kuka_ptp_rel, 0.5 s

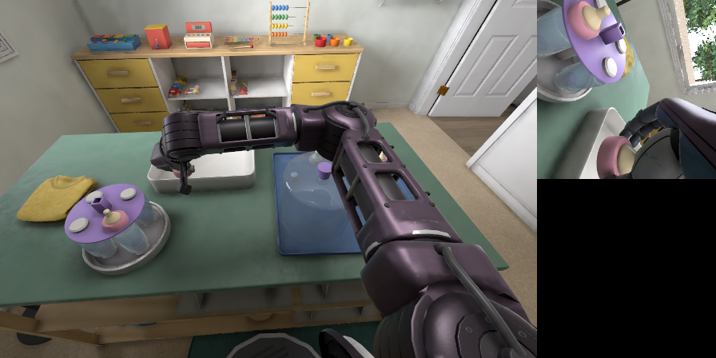R joints 89 27 -86 107 50 -69 20, 549 13 180, 41 -27 -87, 55 83 0, 39, tips 13 13 104, 18 65 105, 4 65 105, -11 59 102, -23 61 92. Torso joints 585. Base. Head -24 47. Camera 124 -34 541, 62 -27 -73, -40 -92 0

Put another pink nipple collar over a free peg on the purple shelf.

PTP_REL {A1 0.37, A2 -19.69, A3 -2.83, A4 -17.05, A5 -1.94, A6 0.86, A7 3.10}
GRIP(24.6)
SET_torso({t1 5.7})
